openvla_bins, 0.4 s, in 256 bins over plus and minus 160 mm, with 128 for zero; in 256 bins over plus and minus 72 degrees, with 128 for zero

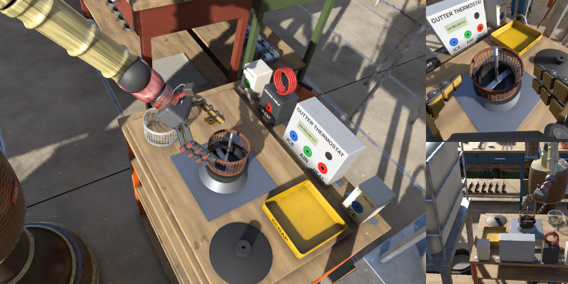R 13 -3 852, 71 56 43, -21 75 -63, 132. Camera 1580, 10 -62 -78

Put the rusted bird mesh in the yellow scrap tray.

153 148 144 128 128 128 255
